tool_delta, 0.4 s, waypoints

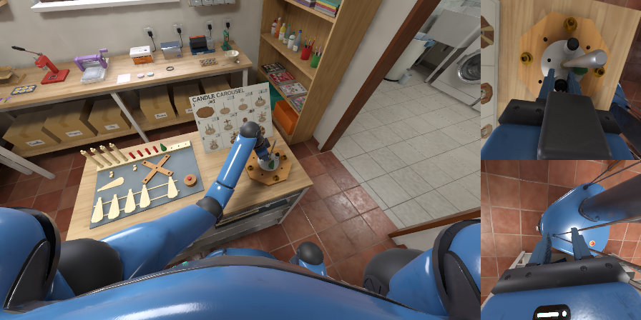R 217 801 -25, -2 94 -34, -80 -22 -56, 40. L 118 626 470, 36 91 19, 34 6 -94, 25. Base. Camera 1498, 0 82 58, 100 0 0

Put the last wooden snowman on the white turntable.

L496502506500500501475 B500500500
